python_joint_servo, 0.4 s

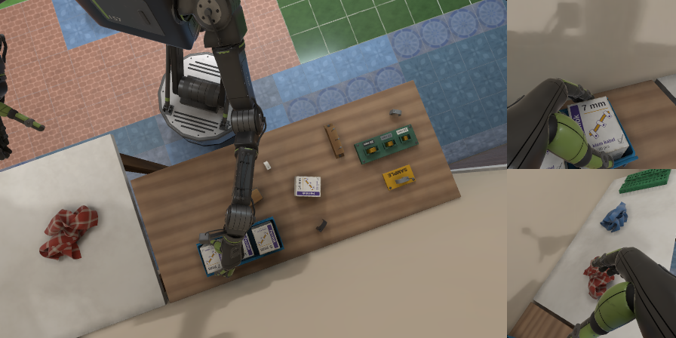R joints 68 54 -47 139 -136 88 -44, 470 -138 326, 52 69 -50, 74 -66 -13, 96, tips 15 -12 123, 21 106 124, 4 106 125, -13 107 122, -28 104 102. L joints 37 23 2 70 29 -61 36, 670 358 64, 33 -48 -81, -82 -57 0, 82, tips 14 1 125, 24 -97 127, 6 -94 125, -10 -43 56, -22 -42 50. Torso joints 418. Base. Camera 430 421 974, -7 -2 -100, -27 96 0
right.servo_j([1.188, 0.939, -0.821, 2.426, -2.378, 1.539, -0.762])
right.gripper.move(0.096)
right.move_thumb(0.015, -0.012, 0.123)
right.move_index(0.021, 0.106, 0.124)
right.move_middle(0.004, 0.106, 0.125)
right.move_ring(-0.013, 0.107, 0.122)
right.move_little(-0.028, 0.104, 0.102)
left.servo_j([0.654, 0.404, 0.035, 1.217, 0.508, -1.059, 0.631])
left.gripper.move(0.082)
left.move_thumb(0.014, 0.001, 0.125)
left.move_index(0.024, -0.097, 0.127)
left.move_middle(0.006, -0.094, 0.125)
left.move_ring(-0.010, -0.043, 0.056)
left.move_little(-0.022, -0.042, 0.050)
torso.move(0.418)
base.move(0.000, 0.000, 0.000)

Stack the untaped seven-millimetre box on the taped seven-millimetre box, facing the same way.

right.servo_j([1.188, 0.939, -0.822, 2.425, -2.379, 1.539, -0.762])
left.servo_j([0.653, 0.403, 0.035, 1.208, 0.508, -1.050, 0.627])
left.gripper.move(0.090)
left.move_thumb(0.014, 0.006, 0.125)
left.move_index(0.024, -0.102, 0.126)
left.move_middle(0.006, -0.100, 0.125)
left.move_little(-0.021, -0.041, 0.051)
